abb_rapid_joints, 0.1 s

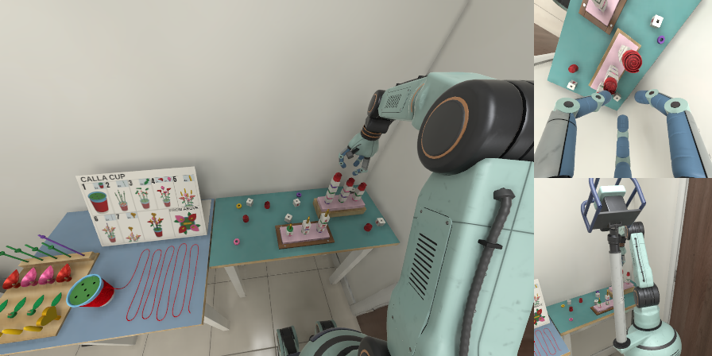R joints 22 24 84 5 61 -26, 515 -196 1056, 8 0 -100, 100 3 8, 40, tips 0 -28 147, 24 14 146, -24 14 147. Torso joints 272. Base. Camera 53 199 1523, 69 -9 -72, -13 -99 0
MoveAbsJ [21.8,23.7,83.5,5.4,60.9,-25.7], vmax, fine, tool0;
g_MoveTo 39.5;
Set_thumb [0.0,-27.7,146.8];
Set_index [24.1,13.8,146.5];
Set_middle [-24.2,13.6,146.9];
Set_torso [272.0];
Set_base [0.0,0.0,0.0];

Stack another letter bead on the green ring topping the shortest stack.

MoveAbsJ [24.8,29.5,77.3,6.5,60.9,-48.3], vmax, fine, tool0;
g_MoveTo 39.7;
Set_thumb [0.0,-27.8,146.7];
Set_index [24.2,13.9,146.4];
Set_middle [-24.4,13.6,146.8];
Set_base [-0.2,-0.2,0.0];
